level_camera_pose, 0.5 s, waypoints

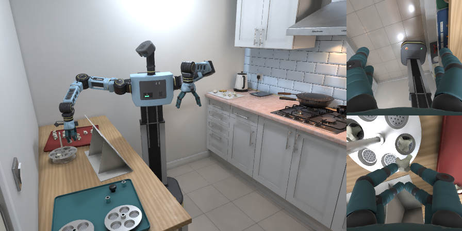R -690 647 1426, 0 100 0, -21 0 98, 18, tips 19 -17 131, 19 17 131, -19 8 128, -19 -7 128. L 81 403 1348, 0 100 0, -98 0 -20, 112, tips 19 66 131, 19 -66 131, -19 -66 131, -19 66 131. Base. Camera 760, -1 33 94, 100 3 0
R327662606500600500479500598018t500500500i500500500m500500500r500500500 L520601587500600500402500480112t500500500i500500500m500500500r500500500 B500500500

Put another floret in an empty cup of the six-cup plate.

R333663597500600500511500599004t500506498i500491497m500499500
